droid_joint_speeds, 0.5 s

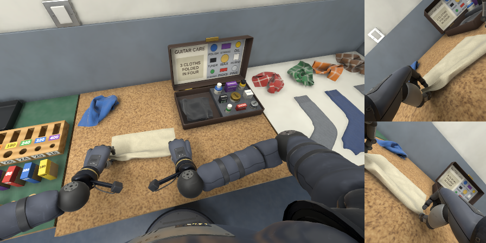R joints 45 26 -103 121 -20 -94 93, 396 -20 27, 37 -1 -93, 92 13 37, 3, tips 15 34 124, 16 60 125, 6 43 72, -10 40 65, -22 39 58. L joints 20 67 -75 129 -28 -56 91, 408 228 28, 37 -1 -93, -92 15 -37, 4, tips 15 -33 124, 16 -61 125, 7 -44 71, -10 -41 63, -22 -39 57. Torso joints 746. Base. Head -8 55. Camera 122 -10 627, 57 -8 -82, -14 -99 0

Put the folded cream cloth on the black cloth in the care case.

[-0.02, 0.00, -0.01, 0.05, -0.02, -0.05, -0.01, 0.82, 0.000, -0.009, 0.000, 0.000, 0.007, 0.000, 0.000, 0.000, 0.002, 0.000, 0.000, 0.000, 0.000, 0.000, 0.000, -0.03, 0.03, 0.00, 0.05, -0.03, -0.02, 0.01, 0.82, 0.000, 0.007, 0.000, 0.000, -0.009, -0.001, -0.001, 0.001, 0.007, 0.001, 0.001, 0.006, 0.001, 0.000, 0.004, 0.000, 0.000, 0.000, 0.000, 0.00, 0.00]
